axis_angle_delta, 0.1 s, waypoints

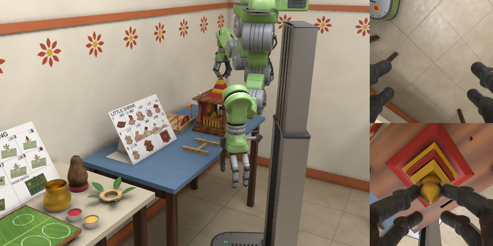R 165 -688 350, 0 0 -100, -90 -43 0, 21, tips 18 -19 146, 18 19 146, -18 19 146, -18 -19 146. L 181 560 312, 0 0 -100, -27 96 1, 92, tips 19 54 147, 18 -54 147, -18 -54 146, -18 54 147. Base. Camera 286 1676 895, 4 -94 -34, -100 -5 0

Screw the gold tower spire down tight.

right rotation: 0.03 0.03 -1.00 1.8; gripper: 1.7; thumb: 0.0 0.4 0.0; index: 0.0 -0.3 0.0; middle: 0.0 -0.3 0.0; ring: 0.0 0.3 0.0
left position: 0.0 0.0 0.0; rotation: -0.58 -0.81 -0.04 0.2; gripper: 9.2; thumb: 0.0 0.0 0.0; index: 0.0 0.0 0.0; middle: 0.0 0.0 0.0; ring: 0.0 0.0 0.0
base: 0.0 0.0 0.0
